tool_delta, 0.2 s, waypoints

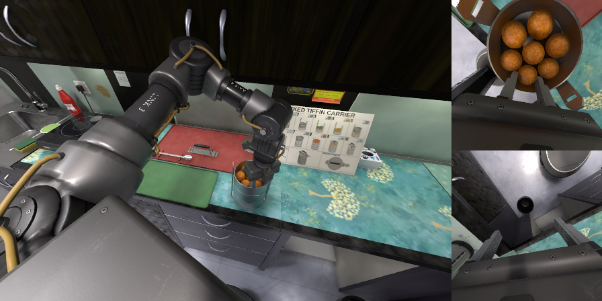R 605 337 -108, 0 100 0, -84 0 54, 110. L 119 510 347, 0 100 0, 93 0 37, 37. Base. Head 33 44. Camera 664, 0 69 72, 100 0 0

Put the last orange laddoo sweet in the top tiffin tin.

R500500500 L500500500500500500510 B500500500
